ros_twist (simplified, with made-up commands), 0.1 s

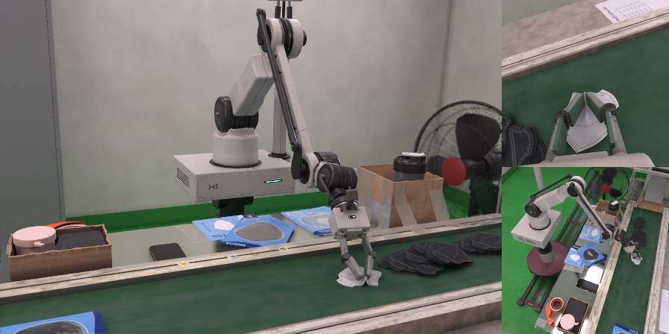R 926 -45 44, 76 -15 -63, -20 -98 0, 4. Camera 1801 -676 536, -90 37 -24, 38 93 2

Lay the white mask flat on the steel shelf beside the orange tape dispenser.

twist: {linear: {x: 0.000, y: -0.003, z: 0.045}, angular: {x: 0.00, y: 0.00, z: 0.00}}
gripper: {position: 0.000}
